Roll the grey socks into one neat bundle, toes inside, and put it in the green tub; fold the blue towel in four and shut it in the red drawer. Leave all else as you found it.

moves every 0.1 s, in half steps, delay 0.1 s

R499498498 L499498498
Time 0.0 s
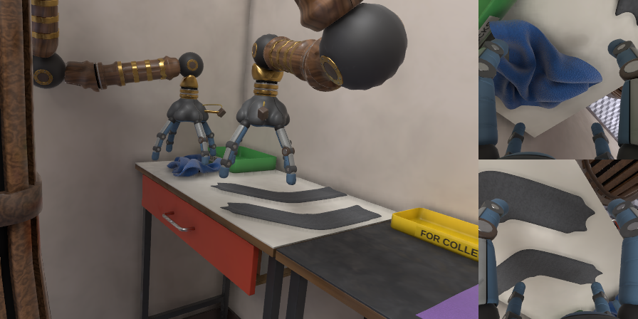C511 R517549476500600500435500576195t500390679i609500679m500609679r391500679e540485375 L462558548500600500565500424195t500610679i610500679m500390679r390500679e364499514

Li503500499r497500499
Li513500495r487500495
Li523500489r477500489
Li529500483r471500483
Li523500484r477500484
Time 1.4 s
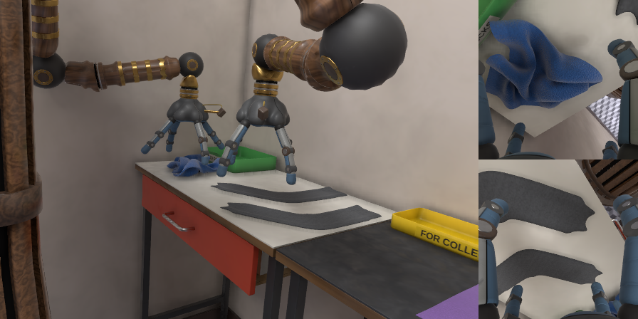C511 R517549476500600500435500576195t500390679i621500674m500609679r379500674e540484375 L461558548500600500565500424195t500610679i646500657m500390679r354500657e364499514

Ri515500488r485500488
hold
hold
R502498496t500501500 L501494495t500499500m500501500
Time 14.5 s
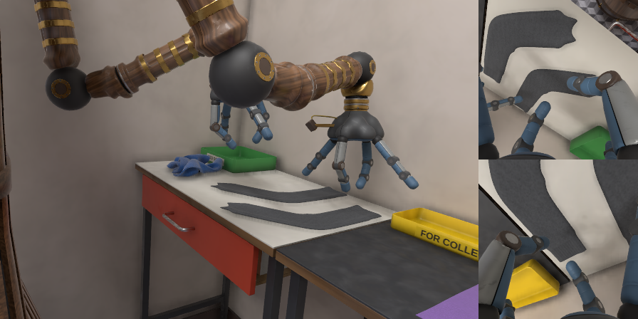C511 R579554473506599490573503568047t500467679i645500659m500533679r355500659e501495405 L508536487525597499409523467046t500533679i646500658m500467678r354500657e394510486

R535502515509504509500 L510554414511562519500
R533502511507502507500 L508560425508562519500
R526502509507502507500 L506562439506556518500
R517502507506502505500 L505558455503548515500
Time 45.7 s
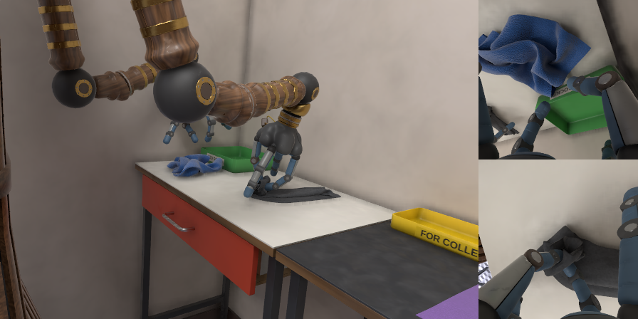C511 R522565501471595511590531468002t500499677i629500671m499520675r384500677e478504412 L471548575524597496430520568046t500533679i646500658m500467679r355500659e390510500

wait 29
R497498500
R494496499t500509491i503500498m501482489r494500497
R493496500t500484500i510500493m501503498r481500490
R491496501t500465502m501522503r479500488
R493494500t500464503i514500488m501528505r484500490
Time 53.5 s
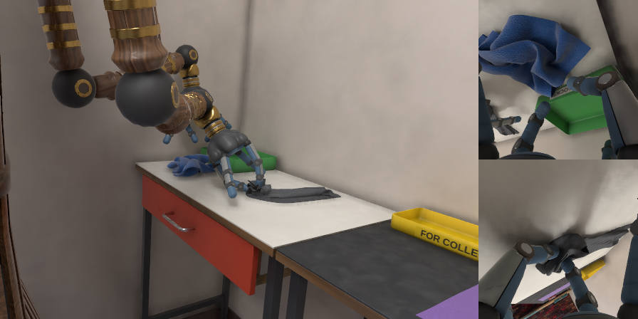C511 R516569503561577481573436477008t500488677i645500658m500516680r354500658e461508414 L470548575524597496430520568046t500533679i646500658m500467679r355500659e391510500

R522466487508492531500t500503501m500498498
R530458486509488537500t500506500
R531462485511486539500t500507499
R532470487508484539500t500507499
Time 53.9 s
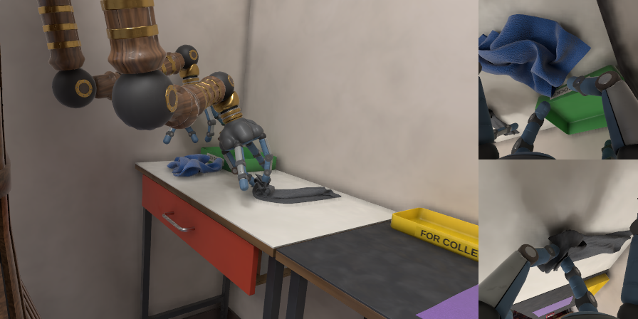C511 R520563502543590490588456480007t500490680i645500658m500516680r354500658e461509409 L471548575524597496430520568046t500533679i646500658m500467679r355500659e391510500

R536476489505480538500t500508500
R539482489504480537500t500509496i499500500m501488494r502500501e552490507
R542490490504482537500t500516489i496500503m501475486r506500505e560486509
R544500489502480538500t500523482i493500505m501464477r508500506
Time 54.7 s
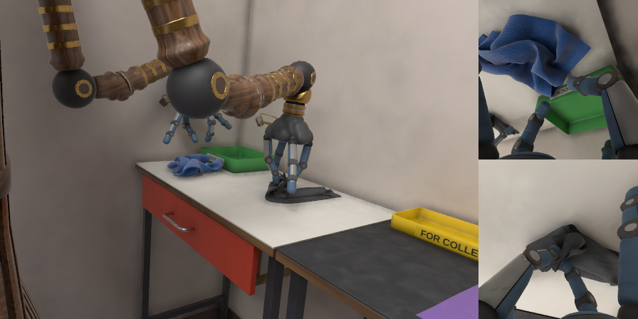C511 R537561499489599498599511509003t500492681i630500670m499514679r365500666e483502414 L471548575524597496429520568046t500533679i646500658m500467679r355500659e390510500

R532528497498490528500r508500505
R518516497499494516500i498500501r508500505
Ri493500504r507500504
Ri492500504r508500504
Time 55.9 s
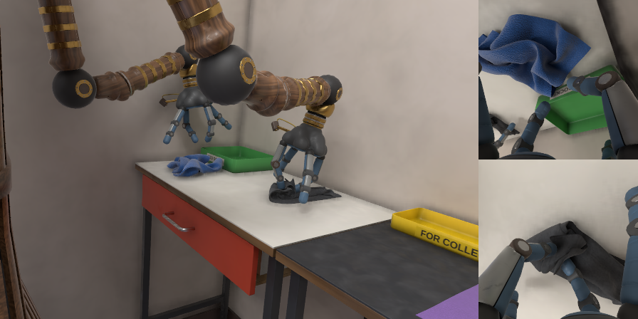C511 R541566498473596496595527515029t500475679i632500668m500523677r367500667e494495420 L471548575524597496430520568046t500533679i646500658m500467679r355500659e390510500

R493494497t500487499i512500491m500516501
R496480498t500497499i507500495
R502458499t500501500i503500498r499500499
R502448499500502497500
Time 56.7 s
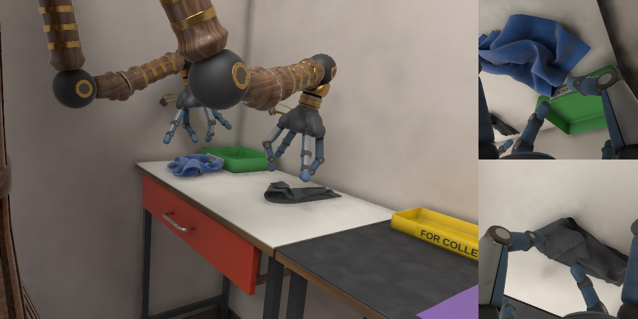C511 R539553498483599497598517512070t500455679i646500658m500545678r356500659e491498417 L471548575524597496430520568046t500533679i646500658m500467679r355500659e390510500

R474484494502510457500
R475488496502510457500
R477492495502510457500
R477500495502510457500
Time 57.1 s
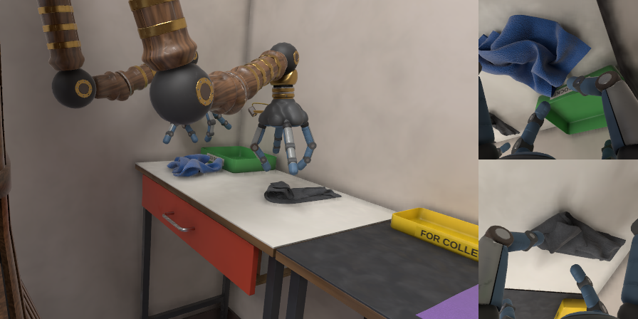C511 R535550497515599499599485504070t500455679i646500658m500544678r356500659e477505411 L470548575524597496430520568046t500533679i646500658m500467679r355500659e390510500

R475508496503510456500
R474514494503510456500
R474516494503510456500
R474518494503510456500
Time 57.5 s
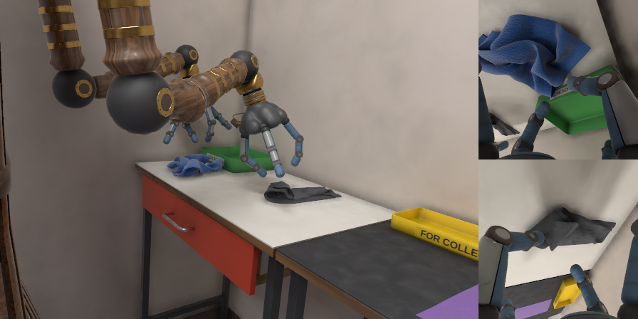C511 R531551496545589499589455495070t500455679i646500658m500544678r356500659e461510404 L471548575524597496430520568046t500533679i646500658m500467679r355500659e391510500

R477520495503510456500
R482516496502506469500
R490508497502502486500
hold
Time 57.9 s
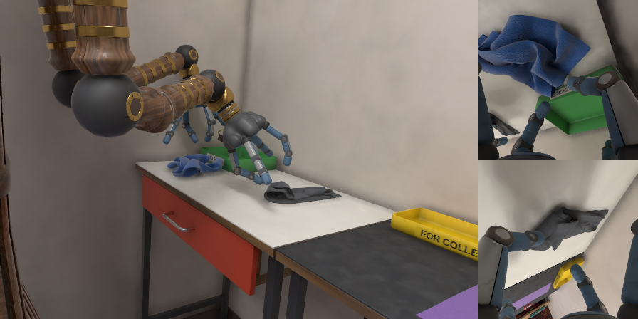C511 R528554496566575497574434489070t500455679i646500658m500544678r356500659e449511399 L470548575524597496430520568046t500533679i646500658m500467679r355500659e391510500

hold
hold
hold
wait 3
R503520498497502502500t500504500m500497500r498500498
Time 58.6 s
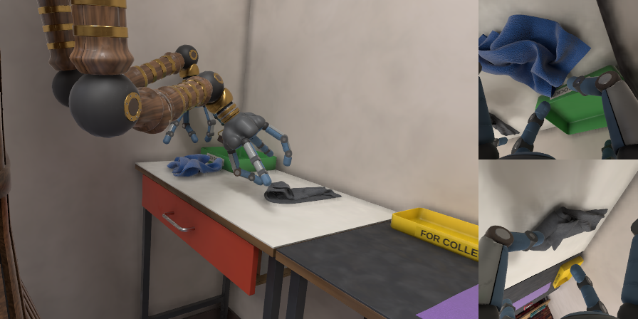C511 R528554496567574498574433489070t500455679i646500658m500544678r356500659e448511399 L471548575524597496430520568046t500533679i646500658m500467679r355500659e391510500

R507538500493504505500t500505500m500496500
R507542503492504506500t500505500
R504536502493504505500t500505500m500496500
R503526500t500505500m500496500
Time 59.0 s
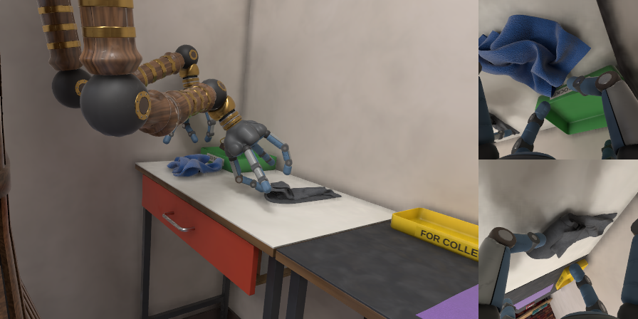C511 R529561496565576493575435490062t500460679i646500658m500541678r357500660e452511401 L471548575524597496429520568046t500533679i646500658m500467679r355500659e391510500

R500520497t500505500m500496500
R499514496t500504500m500496500
R502510496t500502501m500496500
Rt500501502m500496501
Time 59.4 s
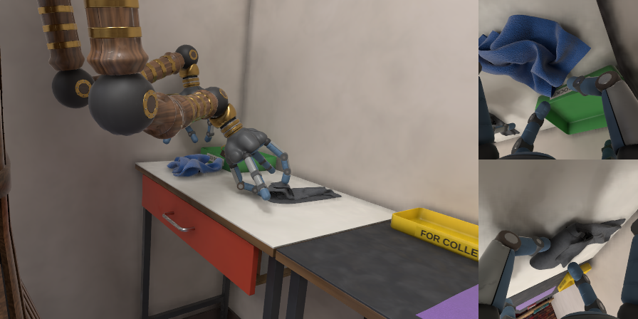C511 R529566496564576491576435490047t500470677i646500658m500537678r357500660e454511402 L470548575524597496430520568046t500533679i646500658m500467679r355500659e391510500

R505506497t500500502m500496500
R505506497t500501502m500495500
R505506497t500501502m500494500
R504506495t500501502
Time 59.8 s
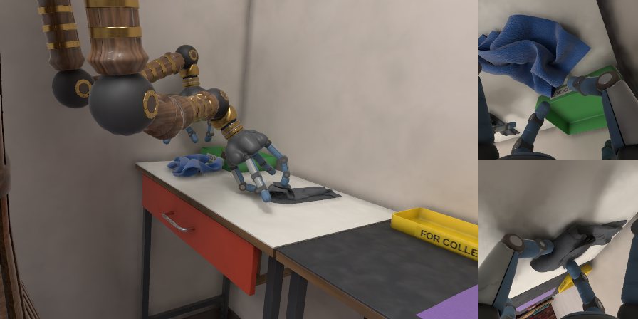C511 R530567496564576491576436490037t500476677i646500658m500532679r357500660e454511403 L471548575524597496430520568046t500533679i646500658m500467679r355500659e391510500

R502508496t500501502m500495500
R502508496t500501502m500494500
R505506497t500500502
R505506497t500500502m500494499
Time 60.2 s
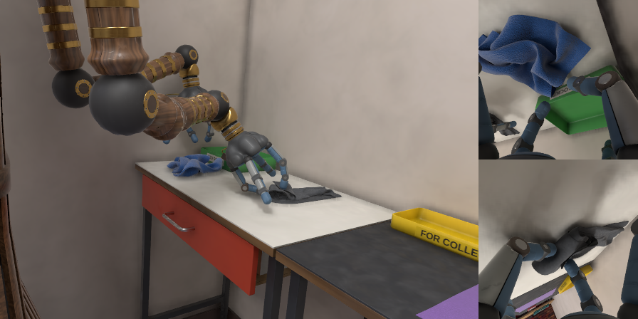C511 R530568496564576491576436490024t500483677i646500658m500526679r357500660e454511403 L470548575524597496430520568046t500533679i646500658m500467679r355500659e391510500

R505506497t500500502m500494499
R502506496t500500503m500494500
Rt500500503m500495500
R502504496t500500502m500494499
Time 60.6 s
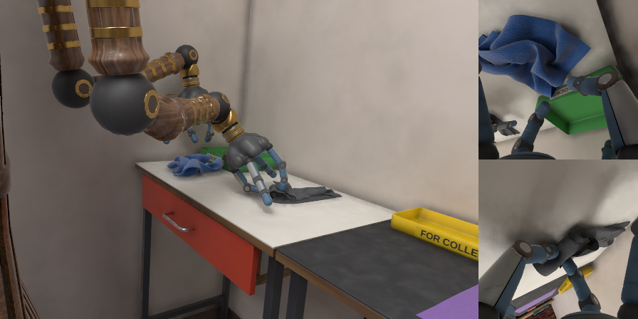C511 R531569496564576491576435490013t500488676i646500658m500521679r357500660e455511403 L470548575524597496430520568046t500533679i646500658m500467679r355500659e391510500

R499502496t500501502m500492499
R481500484t500502502
R460496472m500497498
R450494467t500504500
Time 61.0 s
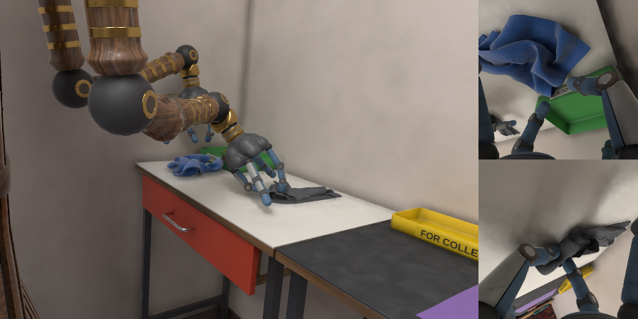C511 R530569495564576491576435490009t500491678i646500658m500519682r357500660e453511402 L471548575524597496430520568046t500533679i646500658m500467679r355500659e391510500

R452492468501500502500t500508495i498500501m500481490r499500499
R471486476501496512500t500516489i495500504m500469483r502500502
R495478486502490523500t500522484i492500506m500461474r506500505
R517472496502486533500t500522484i492500506r508500507
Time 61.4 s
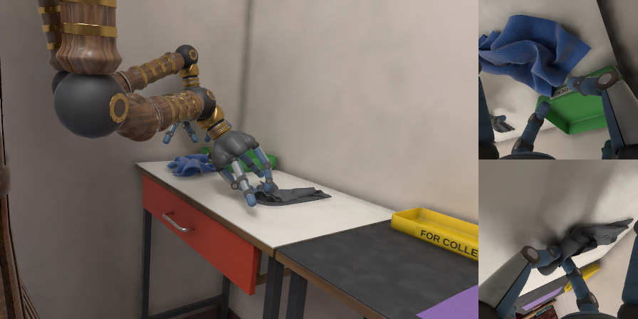C511 R520567489561579493578438491005t500492679i643500660m500517680r358500661e443512395 L470547575524597496430520568046t500533679i646500658m500467679r355500659e391510500

R528470502501484536500i492500506r509500506
R532470507501480536500i492500506r507500505
R531474505498476536500i492500505r507500505
R531478505497474534500i492500505r508500505
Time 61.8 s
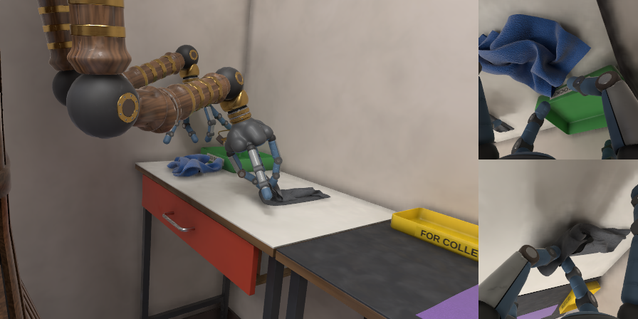C511 R524562490540592500592460501004t500492679i634500667m500516680r368500669e449512398 L471548575524597496430520568046t500533679i646500658m500467679r355500659e391510500

R532482507497474534500i492500505r505500503
R533488508494474533500i492500505r501500500
R534494510493474535500i491500505r502500501e596476532
R535502512492474533500r504500502e600470534
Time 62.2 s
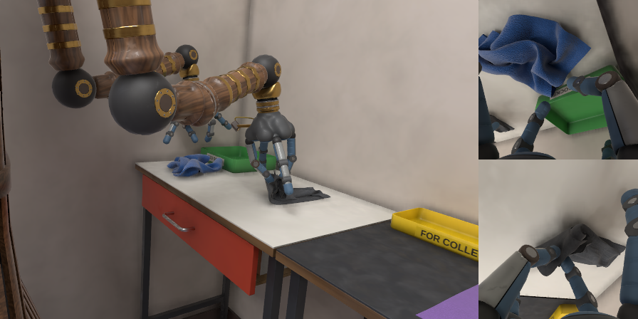C511 R530559492516599502596484522004t500491679i624500673m500515679r374500673e464509404 L471548575524597496430520568046t500533679i646500658m500467679r355500659e391510500

R535510515490474531500i495500502
R533516518489474530500i496500501r504500502
R530520518490474527500i497500501r503500501
R527526518490480527500r503500501
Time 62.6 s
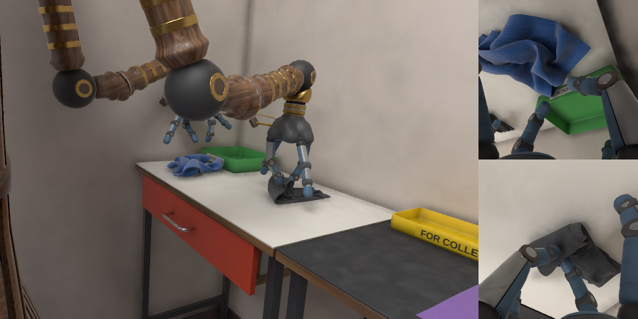C511 R537561495492600495591509541004t500491679i617500677m499515679r378500675e485502412 L471548575524597496429520568046t500533679i646500658m500467679r355500659e391510500

R524526517489486525500r503500501
R514516510493492515500r504500502
R504504502
hold
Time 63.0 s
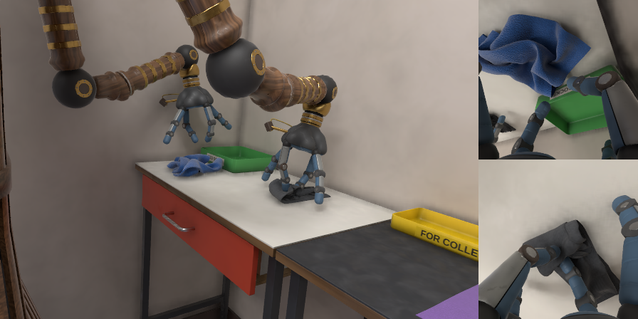C511 R542566499476596485582528550004t500491679i615500677m499515679r382500676e499492423 L471548575524597496429520568046t500533679i646500658m500467679r355500659e390510500

hold
hold
R497502495t500522485i501500500m501466476
R494500495t500509491i508500496m501480485r492500496
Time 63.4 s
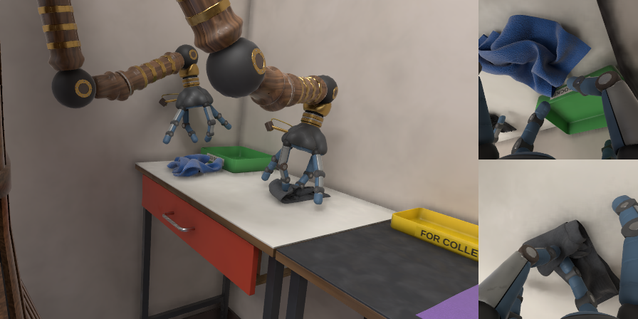C511 R542566499476596486582528550004t500491679i615500677m499515679r384500677e499492423 L470548575524597496430520568046t500533679i646500658m500467679r355500659e390510500

R493498493t500482500i517500491m501508496r480500488
R493498493t500470500i522500487m501525499r478500487
R493496493t500467502i520500487m501531502r484500489
R493492493t500476500i515500488m501528503r486500489
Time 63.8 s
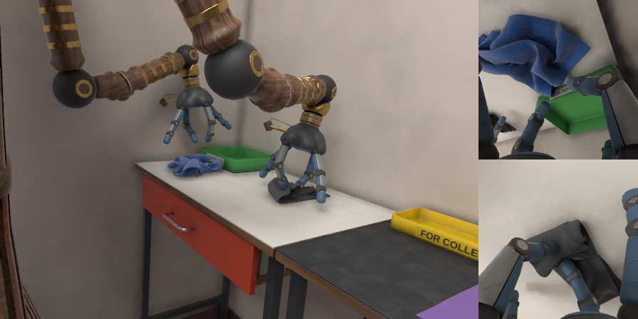C511 R541566498476596486582528550024t500476678i631500669m499520675r368500668e498493422 L471548575524597496430520568046t500533679i646500658m500467679r355500659e390510500

R495476496t500490500m500513502
R503458500t500498500m500504501
R512452506
R521456512
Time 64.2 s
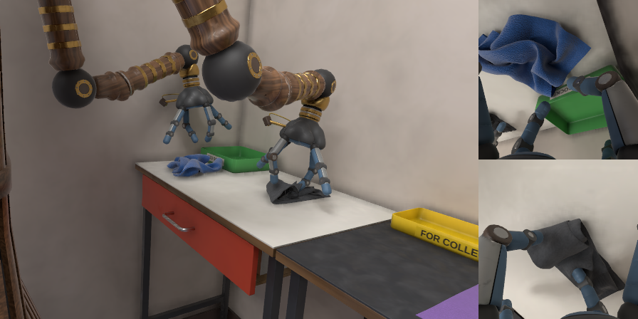C511 R540561498477596486582527550072t500454679i645500658m500546679r355500658e497493421 L471548575524597496430520568046t500533679i646500658m500467679r355500659e390510500

R535466522t500501500
R551476530502500499500
R561492538504500492500
R565506540510498483500
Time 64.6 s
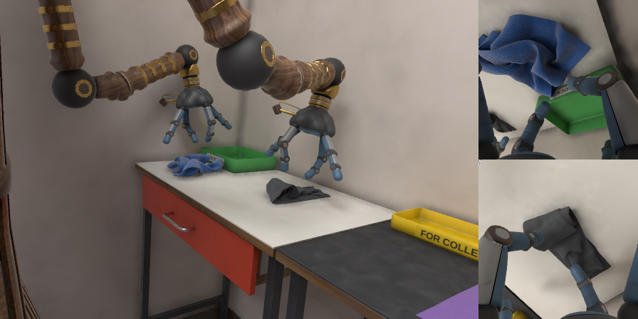C511 R548553502477596486582527550071t500455679i645500657m500545679r354500658e504487427 L471548575524597496429520568046t500533679i646500658m500467679r355500659e390510500

R565518540517496476500
R560524536519496472500
R536516519512498479500
hold
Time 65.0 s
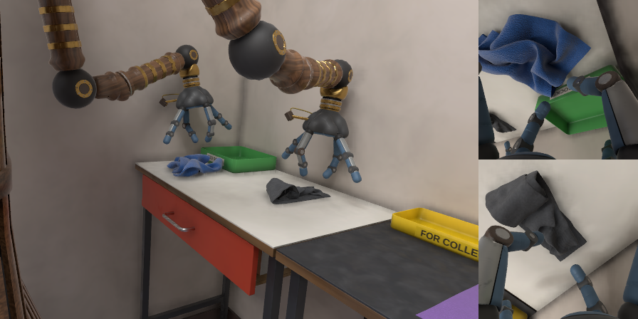C511 R563557512492600495584510554070t500455679i646500657m500545679r354500658e508483431 L471548575524597496430520568046t500533679i646500658m500467679r355500659e390510500

R499500498
hold
R499504498t500503500m500497500
R500522500500500500500t500505500m500494500
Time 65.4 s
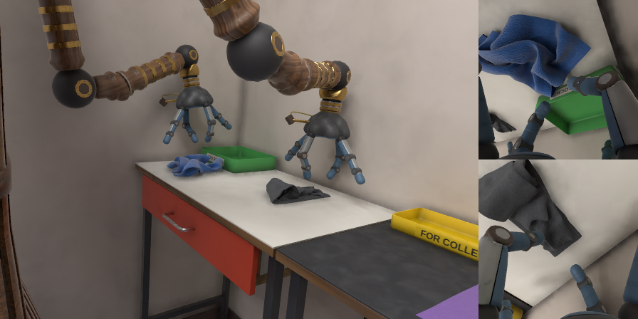C511 R565558513495600497584506554070t500455679i646500657m500545679r354500658e507484430 L471548575524597496430520568046t500533679i646500658m500467679r355500659e390510500

R500540503500500503500t500505500
R500544503500502503500t500505500m500494500
R498540501t500505500m500494500
R498532501500500500500t500505500m500494500
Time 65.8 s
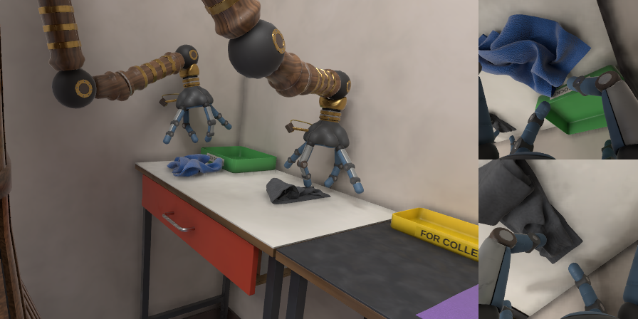C511 R565565513494600496584507554059t500461679i646500657m500539679r354500658e507482433 L471548575524597496429520568046t500533679i646500658m500467679r355500659e390510500

R497522500t500505500m500494500
R498514497t500505500m501496500
Rt500505500m501497501
Rt500501500m501497501
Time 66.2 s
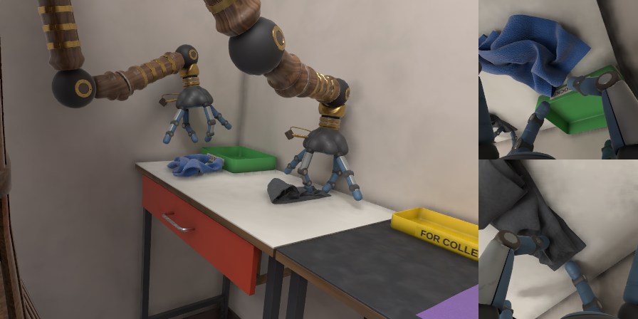C511 R566569514494600496584507554045t500467679i646500657m499531678r354500658e508480435 L470547575524597496430520568046t500533679i646500658m500467679r355500659e390510500

Rt500498500m500497501
Rm500497501
Rm500497501
Rt500498501m500498501
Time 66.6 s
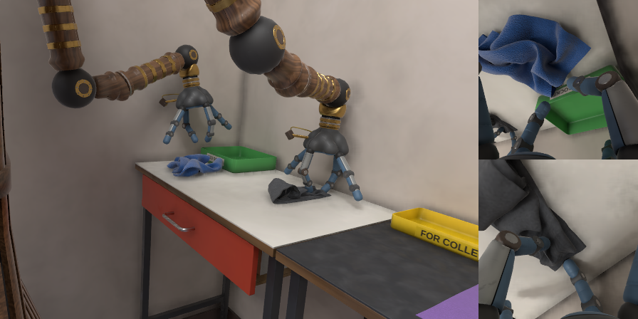C511 R566569514494600496584507554039t500468678i646500657m500526678r354500658e508480435 L471548575524597496430520568046t500533679i646500658m500467679r355500659e390510500

Rm500498501
Rt500498501m500497501
hold
Rm500497501
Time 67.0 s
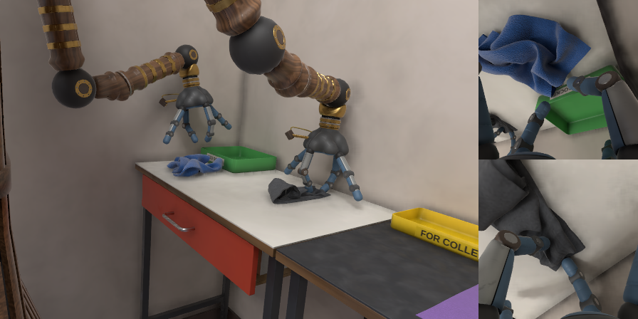C511 R566569514494600496584507554035t500468678i646500657m500522678r354500658e508480435 L470548575524597496430520568046t500533679i646500658m500467679r355500659e390510500

Rm500497501
Rm500497501
Rm500497501
Rm500497501
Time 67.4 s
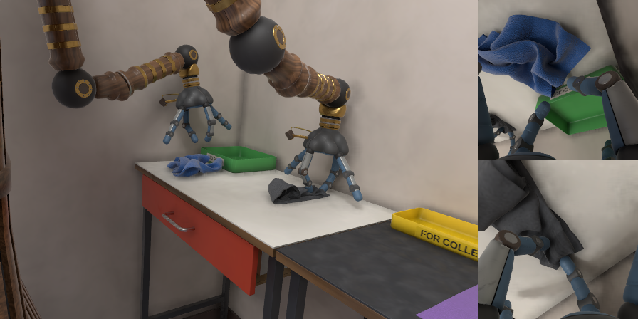C511 R566569514494600496584508554029t500468678i646500657m500517678r354500658e508480435 L471548575524597496430520568046t500533679i646500658m500467679r355500659e390510500

Rm500497501
Rm500497501
Rm500497501
Rm500497501
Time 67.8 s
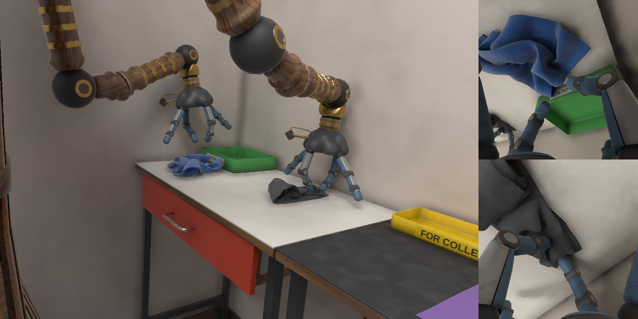C511 R566569514494600496584508554024t500468677i646500657m500512678r354500658e508480435 L471548575524597496430520568046t500533679i646500658m500467679r355500659e390510500

Rm500496501
Rm500496501
Rm500495503
Rm500495502
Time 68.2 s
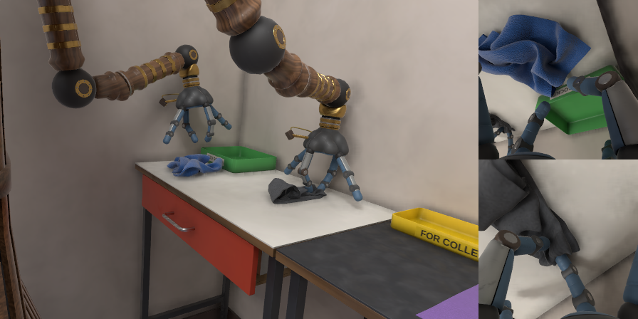C511 R566569514494600496584508554019t500468677i646500657m500506678r354500658e508480435 L471548575524597496430520568046t500533679i646500658m500467679r355500659e390510500

Rt500503499i500500501m500495496r501500501
Rt500513495i497500503m500483487r506500505
Rt500520491i493500506m500474478r507500506
Rt500519491i492500506m500476480r508500506
